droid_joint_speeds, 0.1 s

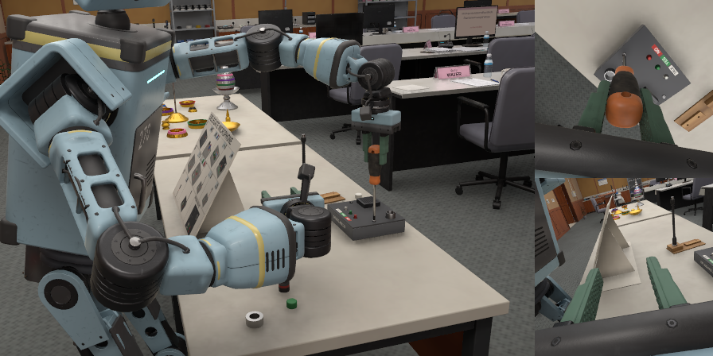R joints 50 51 -52 99 147 -67 -92, 382 -130 221, -24 97 -5, 97 24 0, 50. L joints 114 9 -119 49 -65 76 86, 622 127 213, 2 0 -100, -77 63 -1, 32. Torso joints 493. Base. Camera 387 -1139 608, -3 94 -33, 100 2 -4

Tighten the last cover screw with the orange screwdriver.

[0.00, 0.00, 0.00, 0.00, 0.00, 0.00, 0.00, 0.54, -0.04, 0.08, 0.16, 0.11, -0.22, 0.02, -1.76, 0.99, 0.000, 0.000, 0.000, 0.00]
